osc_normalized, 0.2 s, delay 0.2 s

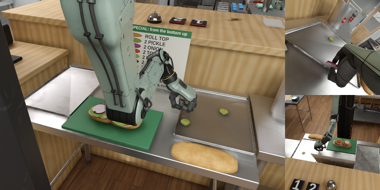R 587 123 16, 0 0 -100, 46 -89 0, 0, tips 22 41 129, 25 62 131, 8 53 86, -13 49 76. Base. Camera -118 -299 609, 61 58 -54, 70 -71 4

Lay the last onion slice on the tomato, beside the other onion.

[-0.008, 0.003, 0.091, 0.000, 0.001, 0.069, 1.00, 0.000, 0.000, 0.000, 0.000, 0.000, 0.000, 0.001, 0.001, -0.009, 0.000, 0.000, 0.000, 0.000, 0.000, 0.000]
